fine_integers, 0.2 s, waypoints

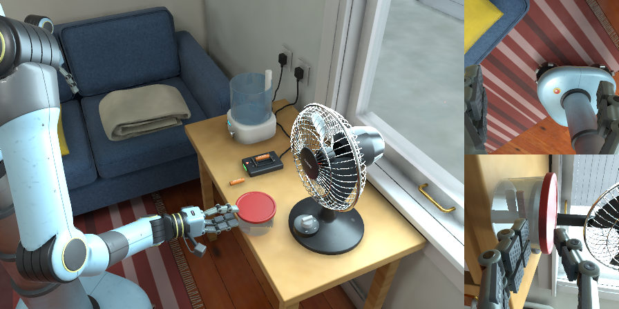R 266 -507 68, 70 -69 -21, 15 -14 98, 27. L 500 241 183, 0 0 -100, 0 -100 0, 104. Camera -394 -803 895, 70 31 -65, 38 -93 -4
26572,-50720,6821,16730,7052,5647,2715,50039,24089,18268,-31411,1,8,10399

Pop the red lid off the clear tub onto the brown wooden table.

27097,-51059,6855,16740,7013,5615,2714,50034,24114,18264,-31413,1,3,10400
